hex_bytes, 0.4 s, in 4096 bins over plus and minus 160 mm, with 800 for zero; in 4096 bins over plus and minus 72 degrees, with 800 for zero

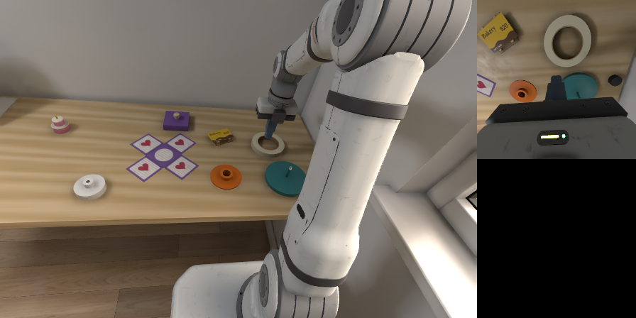R 166 471 590, 0 100 1, 99 0 11, 0. Camera 579, 10 71 70, 99 -14 0

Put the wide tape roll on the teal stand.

A68750985800800800993
